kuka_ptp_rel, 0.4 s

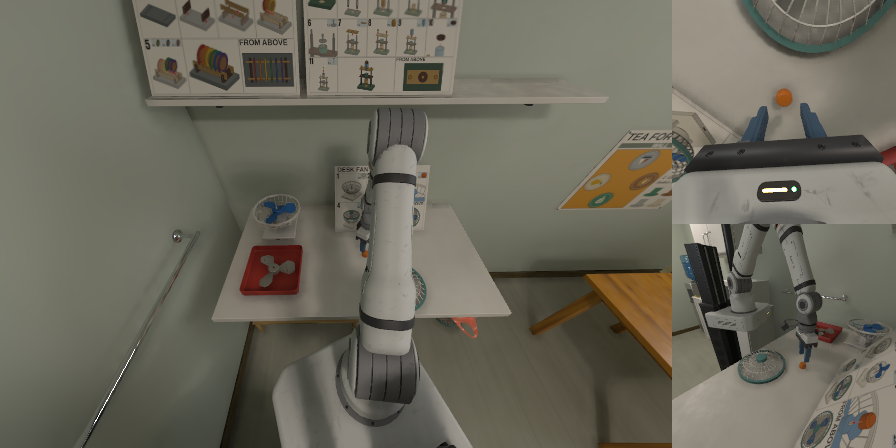R joints 29 40 114 0 26 -59, 479 -234 66, 0 0 -100, -51 86 0, 46. Torso joints 536. Base. Head -24 46. Camera -3 117 789, 64 -28 -72, -41 -91 0

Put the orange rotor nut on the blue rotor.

PTP_REL {A1 0.01, A2 4.59, A3 -0.47, A4 -0.04, A5 -4.13, A6 0.04}
